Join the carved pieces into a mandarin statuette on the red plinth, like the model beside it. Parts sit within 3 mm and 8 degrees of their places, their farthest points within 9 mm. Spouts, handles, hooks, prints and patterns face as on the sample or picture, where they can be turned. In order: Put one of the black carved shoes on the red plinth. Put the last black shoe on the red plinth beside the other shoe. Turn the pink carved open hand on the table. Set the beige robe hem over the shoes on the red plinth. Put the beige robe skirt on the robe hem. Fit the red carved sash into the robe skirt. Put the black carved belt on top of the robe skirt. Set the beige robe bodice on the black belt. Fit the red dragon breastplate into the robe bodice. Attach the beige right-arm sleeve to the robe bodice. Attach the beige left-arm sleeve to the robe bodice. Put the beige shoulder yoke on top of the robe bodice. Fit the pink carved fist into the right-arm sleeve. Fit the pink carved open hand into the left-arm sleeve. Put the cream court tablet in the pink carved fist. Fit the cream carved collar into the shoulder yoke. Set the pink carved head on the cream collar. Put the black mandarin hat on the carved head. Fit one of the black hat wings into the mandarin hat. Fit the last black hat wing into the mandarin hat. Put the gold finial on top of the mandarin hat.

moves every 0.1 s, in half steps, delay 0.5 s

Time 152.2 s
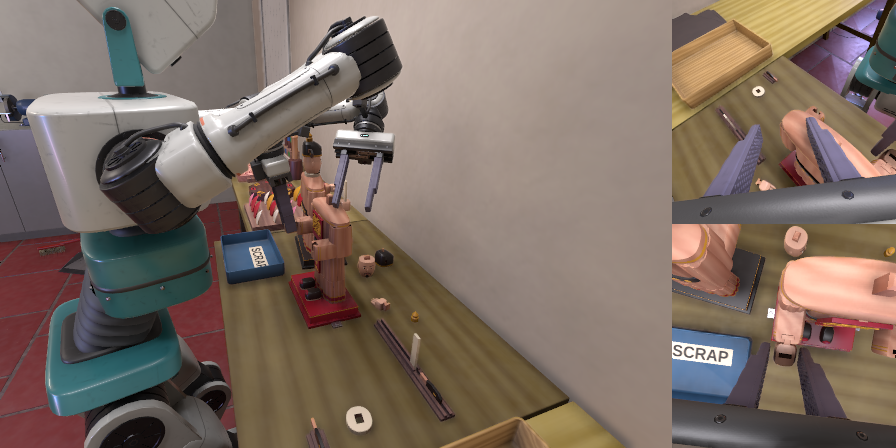C524 R479583436518598507535500406036e514495378 L514563417480568430404499526057e455528481

R501424498 L487468559511500497500
R505406499 L477476593515500497500
R515400495498504499500e486462464 L473482604517500494500
R535410483497510501500e493470455 L461486604520500493500
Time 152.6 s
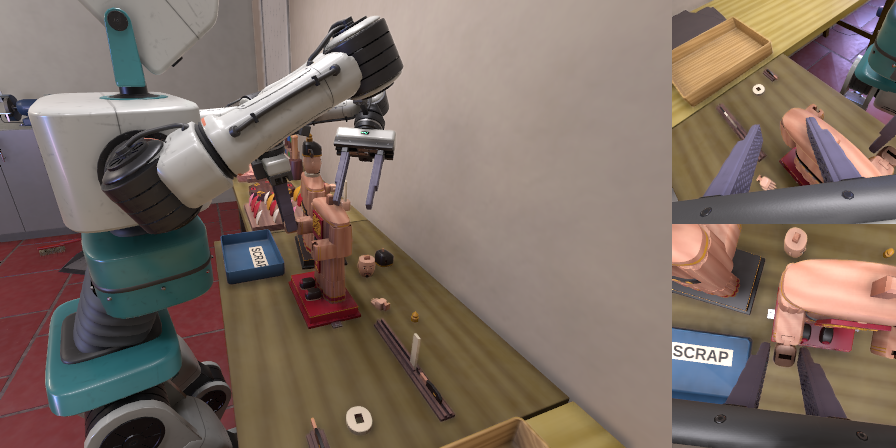C524 R479582436518598507535500406036e514494377 L514561418481570431404499526057e455527481

R558430471496514502500 L446486598524500495500
R579462462498520503500 L434484584529500494500
R589496456498524503500 L419482569532502493500
R592520456498528503500 L407478555532502493500
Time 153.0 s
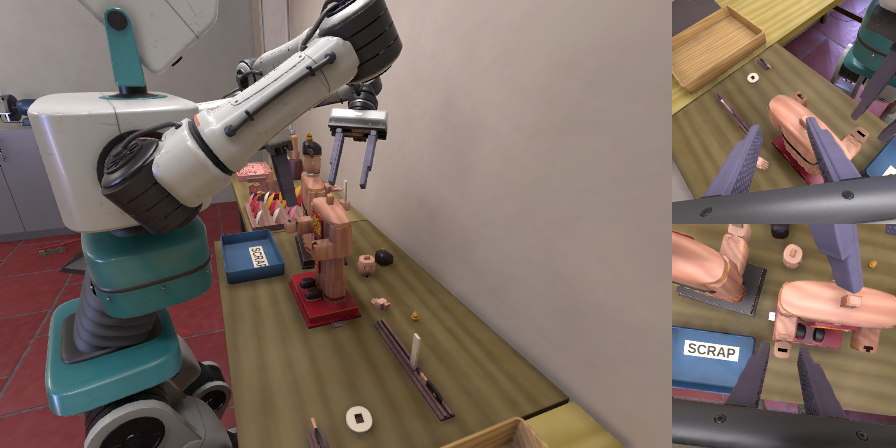C524 R480564436518598507534501406036e512489372 L511554432483576437403500526057e452521486

R591534457498534503500 L400478542531500494500
R588544463500542504500 L399478537531500494500e422460541
R585552468501552507500 L397478531532502493500
R578560473501558507500 L398490529531502494500
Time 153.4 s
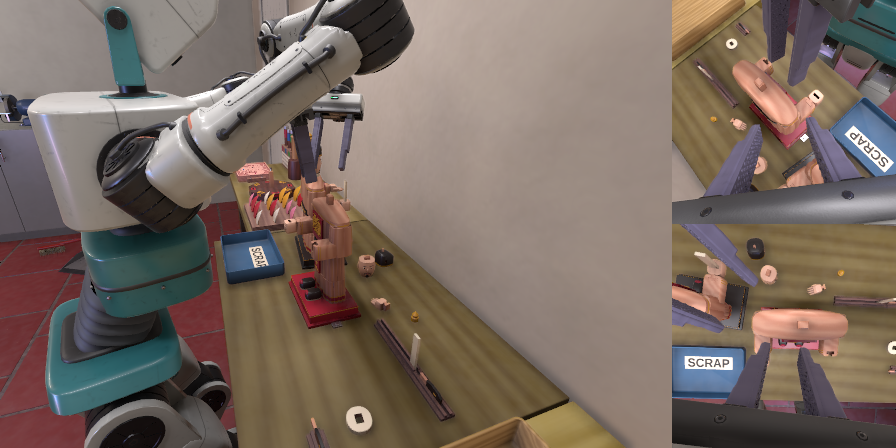C524 R494552429517598504522500403036e513486360 L498551453488587453403501526057e440515502

R570568478502564508500e513530482 L402508531529500494500
R563574486503566506500 L415532528525500496500
R554580490505562507500 L435558521520500497500
R546586492506552506500 L458578513512500500500
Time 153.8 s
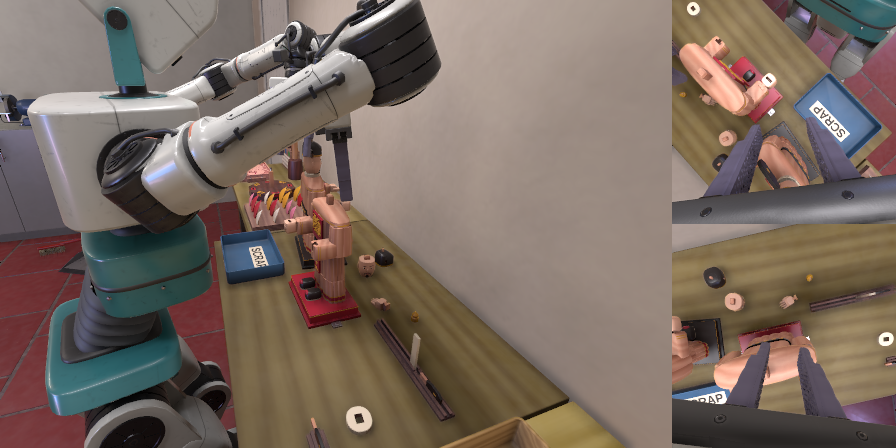C524 R514560420513599499494500400036e519494348 L477546462494597475403501526057e422507514

R538588494504542505500 L478586506506500501500
R528588495503532502500 L492578502e494528510
R520590497502522501500 L497558501
R513588498503514499500 L498534499
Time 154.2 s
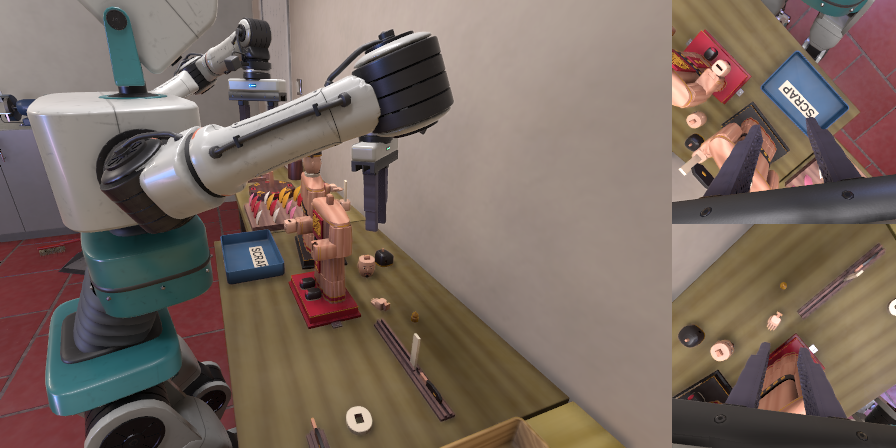C524 R528575416505600496448499414036e522501344 L457550468500600496403501526057e406504520

R507586499
R503574499503502499500e506526513
R500554500
R500530500500500500500
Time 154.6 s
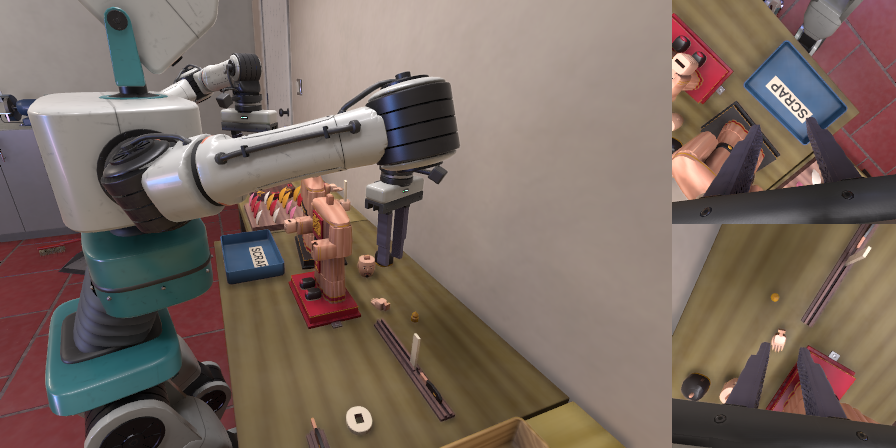C524 R536595415500600499425499434036e525510343 L453567470500600500403500526057e402511524

R500514500
hold
hold
hold
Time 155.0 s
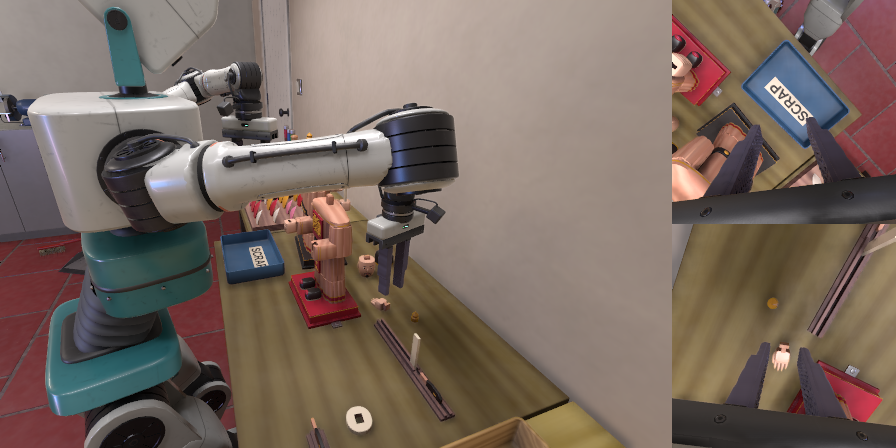C524 R537612414500600500422500437036e527518345 L453570470500600500403500526057e402512524

hold
hold
R498498499
hold
hold
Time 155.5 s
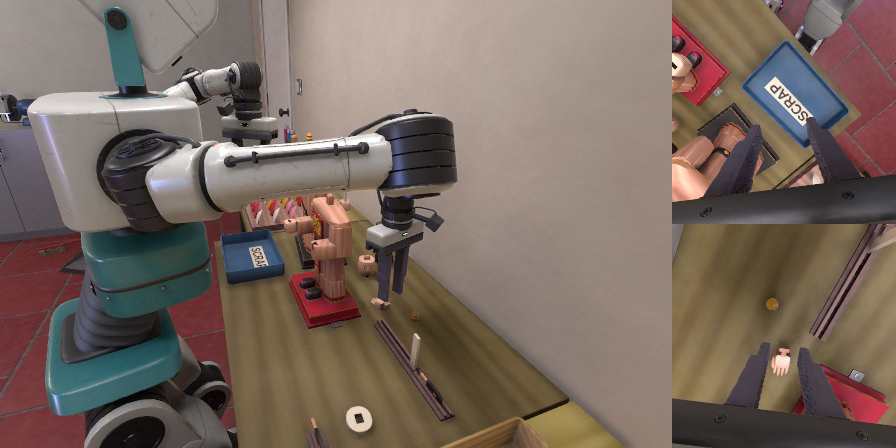C524 R537615414500600499422500437036e527520346 L453570470500600500403500526057e402512524

hold
R500508500
R500518500502502501500
R500528500
R500534500
R500530500501500498500
R501522498
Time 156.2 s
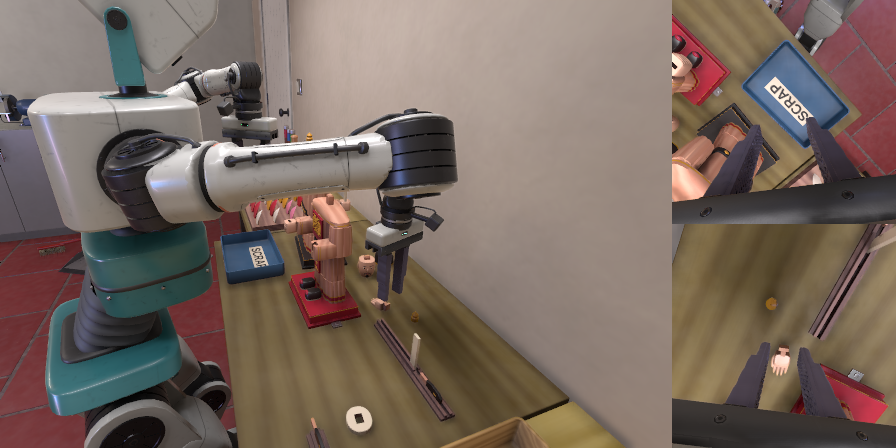C524 R537615414500600499422500437036e527519345 L453570470500600500403500526057e402512524

R500512500
hold
hold
hold
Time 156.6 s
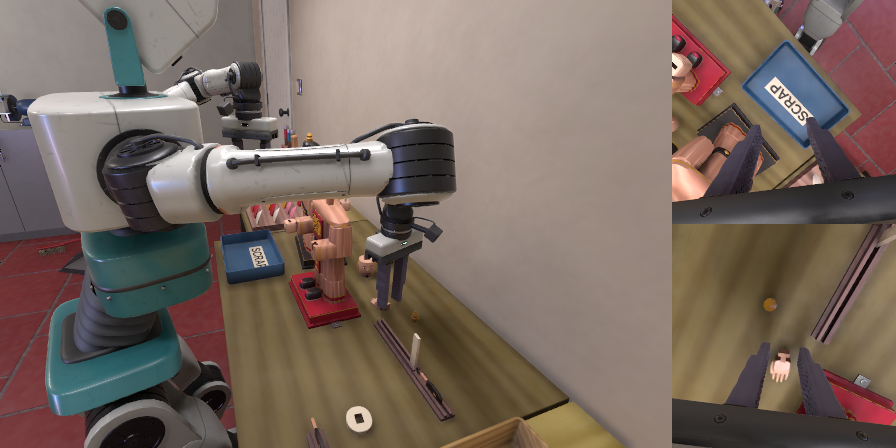C524 R537621414500600500422500438036e528522346 L453570470500600500403500526057e402512524

R500500500500500500464
hold
hold
hold
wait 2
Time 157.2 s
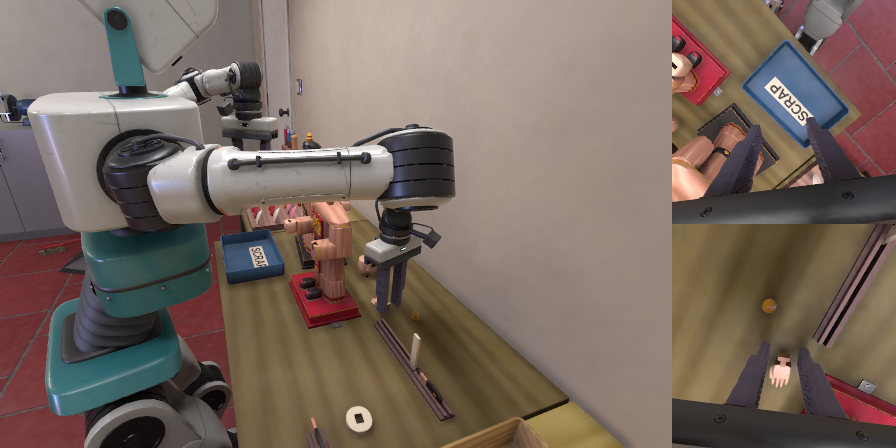C524 R537623414500600500422500438036e528524347 L453570470500600500403500526057e402512524

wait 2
R501490498
R499474497
R498454487500488500500
R495434468500468500500
R493418448499454502500
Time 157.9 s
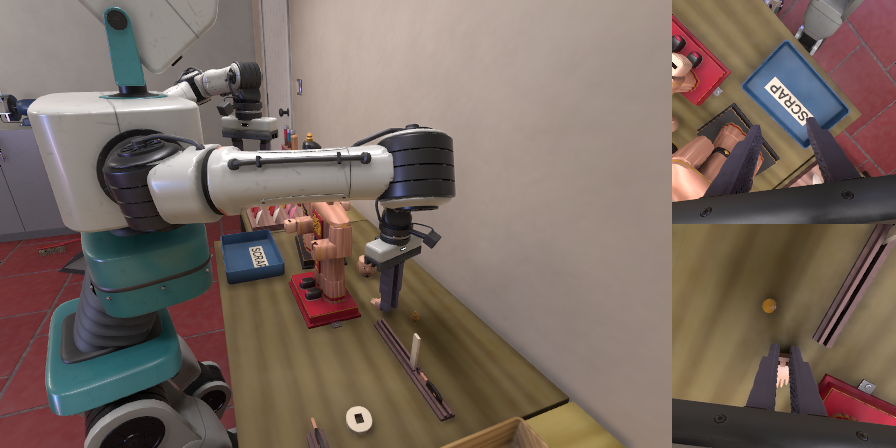C524 R537623414500600500422500438013e528524347 L452570470500600500403500526057e402512524

R492412438499446502500
R493412436497440501500
R491410435497440501500e471474433
R484408440497440501500
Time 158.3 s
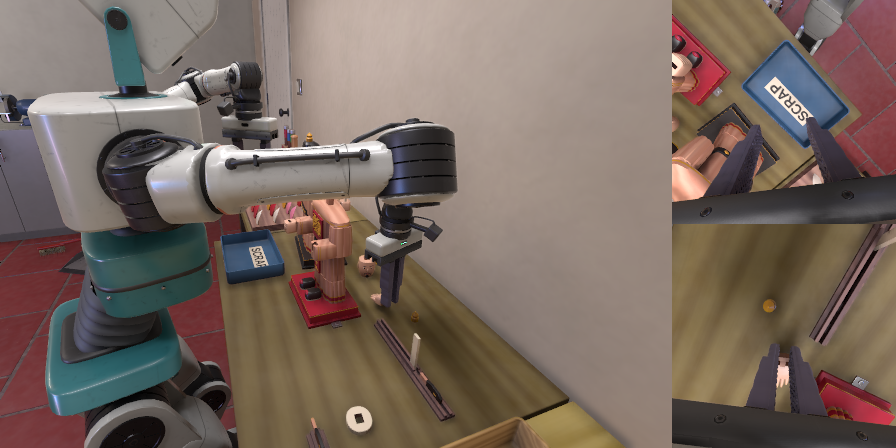C524 R537618413501600501424501435013e527521344 L453570470500600500403500526057e402512524

R470408448497440501500 L500500500
R451416470497444501500
R430428497497450501500
R416442519497460501500
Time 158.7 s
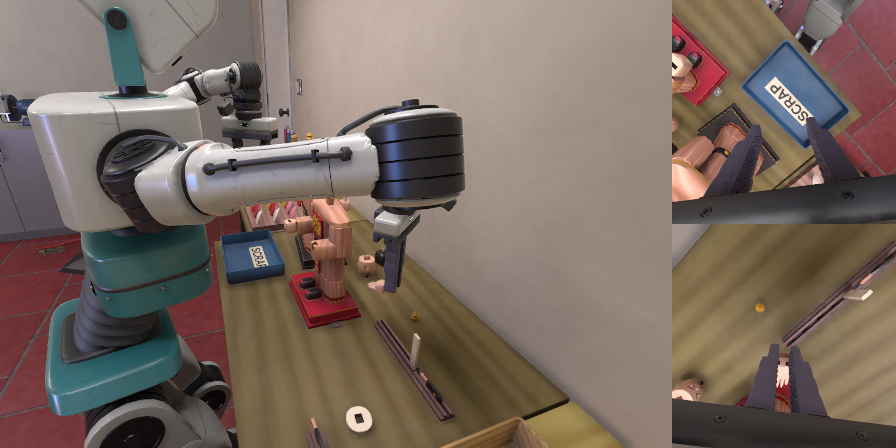C524 R536599401500600501455501411013e523516328 L453570470500600500403500526057e402512524

R408456537499470502500e504458537
R405466545499476502500e506454550
R405470550501478503500e505454560
R411484548501482503500
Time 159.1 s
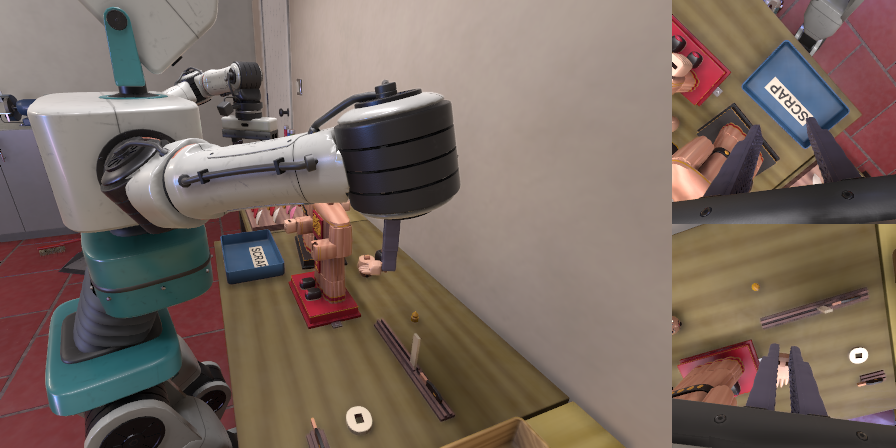C524 R529579390501600500497500400013e517512316 L453570470500600500403500526057e402512524

R422504541501484503500
R444524530501488503500
R473536515
R493530505
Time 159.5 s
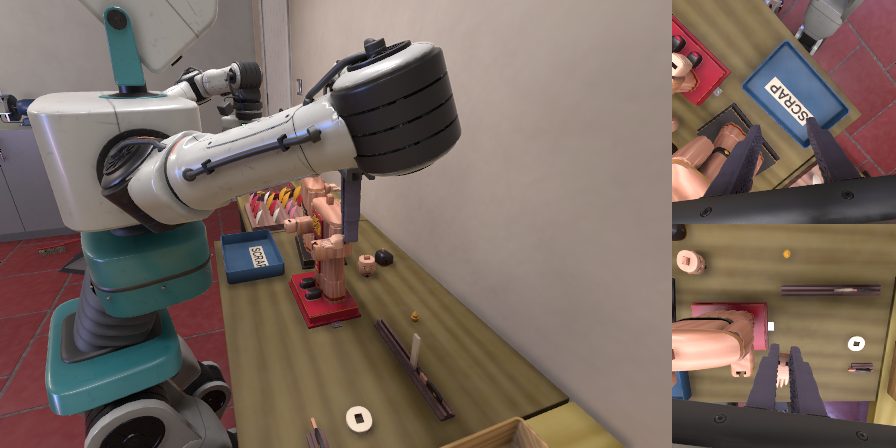C524 R510569397501600499523499403013e517503323 L453570470500600500403500526057e402512524

hold
R500504500
hold
R500500500
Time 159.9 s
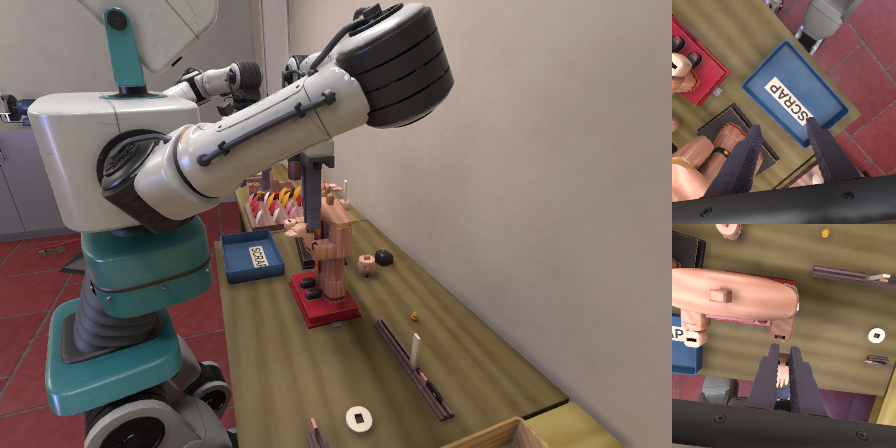C524 R493569405501600499535499406013e518497335 L452570470500600500403500526057e402512524

L507498495498500499500
L517496487495500501500
L533490470489502503500
L555482453481500505500
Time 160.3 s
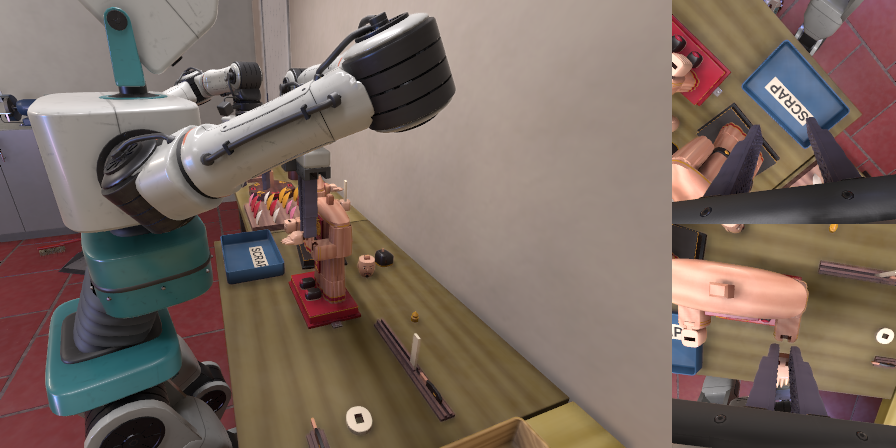C524 R492573406500600500535500406013e519498336 L453570470500600500403500526057e402512524

L570478441475500507500
L576476435473500507500
L579474434471500506500
L580472433471500506500e565506463
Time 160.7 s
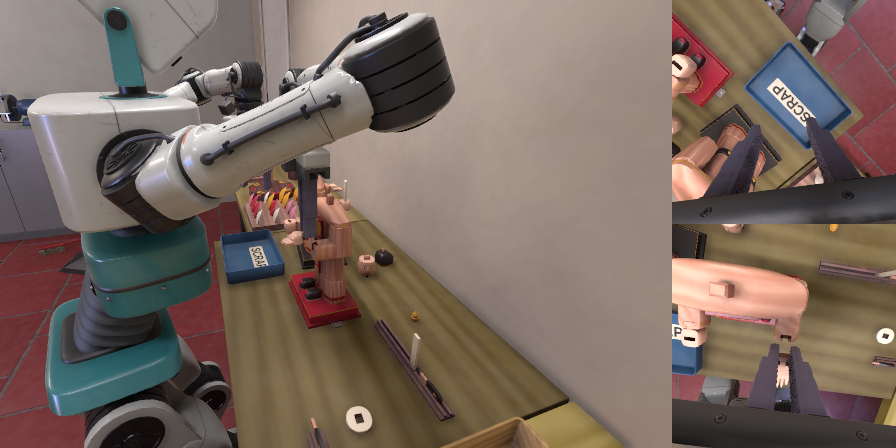C524 R492573406500600499535499406013e519498336 L454569468500600498403500526057e404512524

L580472433471500506500e562506459
L580472433471500506500
L579472434471500506500
L579472434472498505500
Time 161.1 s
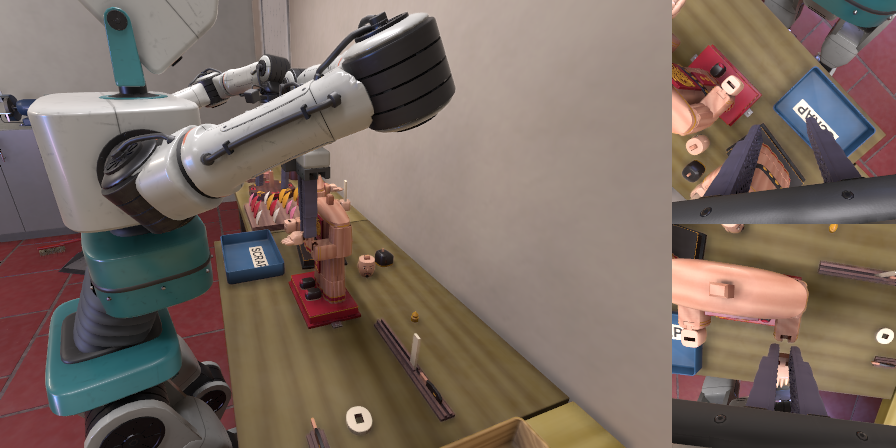C524 R492573406500600499535499406013e519498336 L468565456494598482404499526057e418513519

L581470435472498505500
L581470435471498506500
L577478438471500506500
L572494442475500504500
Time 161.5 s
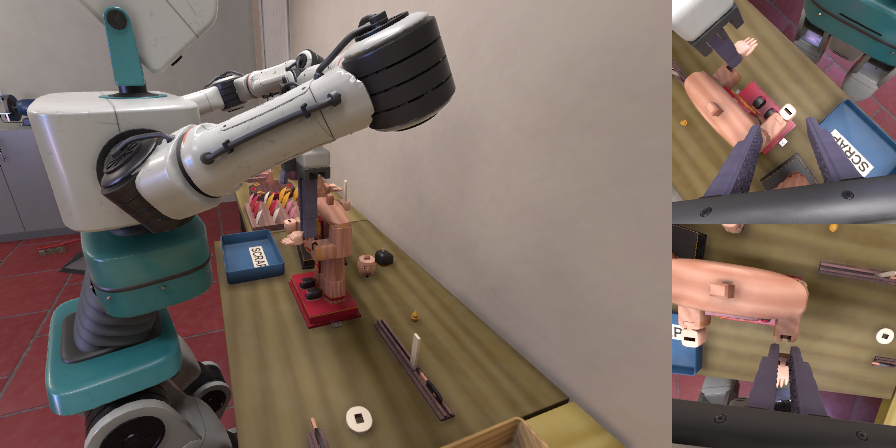C524 R492573406500600499535499406013e519498336 L486558442488591461404499527057e433515509

L554510457482498503500
L526524478490498501500
L509524496
L503514502
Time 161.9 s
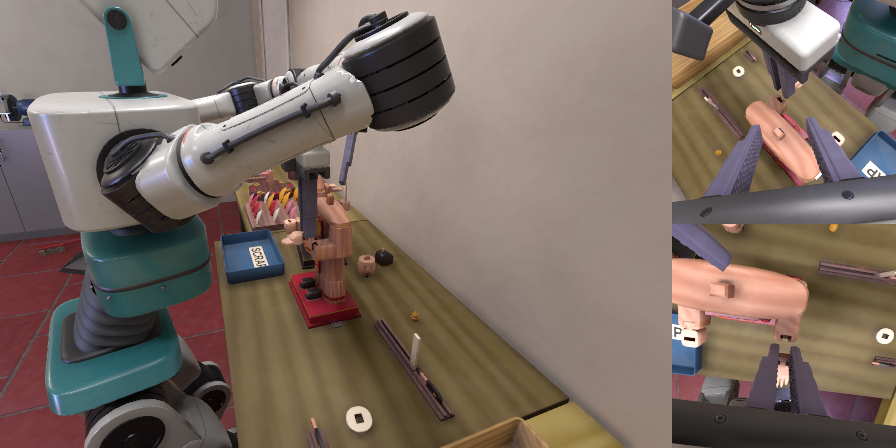C524 R492573406500600499535499406013e519498337 L503552427483580442404499527057e447519494

hold
L500500500
hold
L499504502
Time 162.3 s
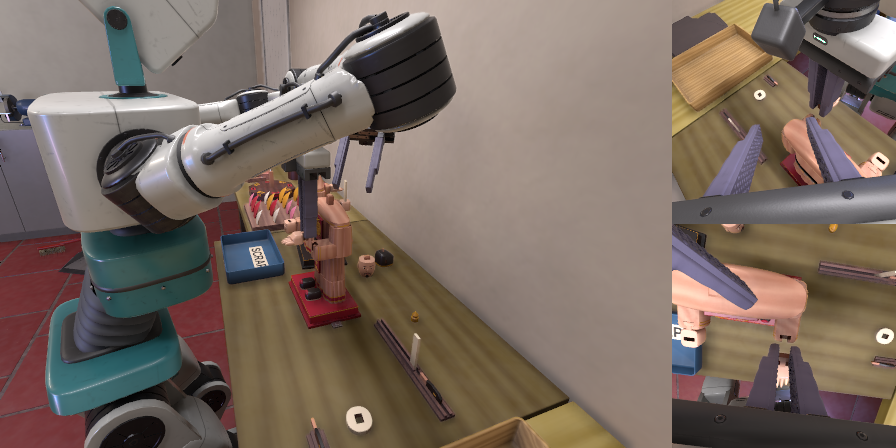C524 R492573406500600500535500406013e519498336 L514553418480570431404499527057e455522479

L500514500
L500524500
L500528500
L500528500
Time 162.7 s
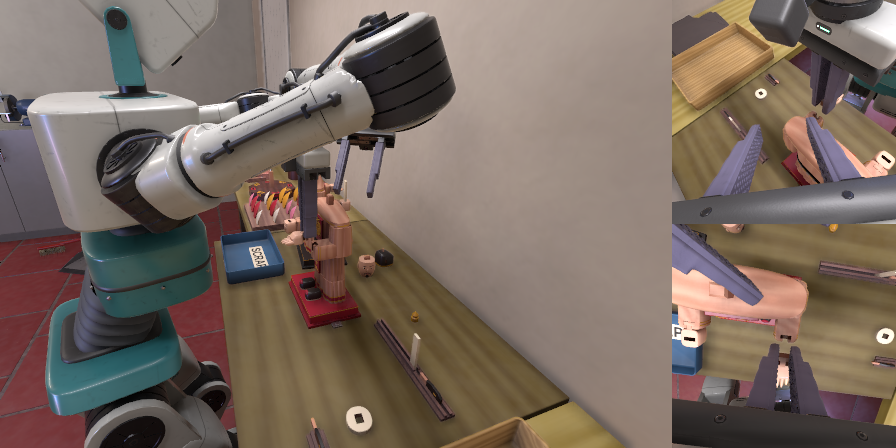C524 R492573406500600500535500406013e519498336 L514555418481570431404500526057e455523479

L500524500
L499520497
L499518497
L500520500
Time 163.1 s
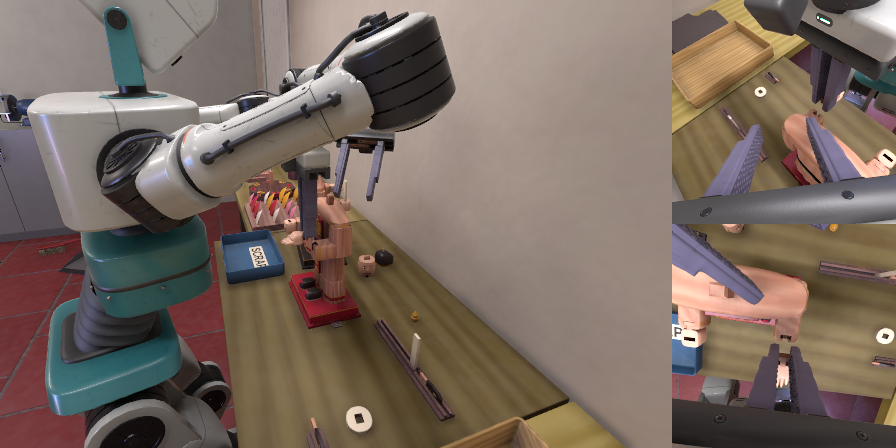C524 R492573406500600500535500406013e519498336 L514558418481570431403500526057e455525480

hold
hold
R508504502
R515506506
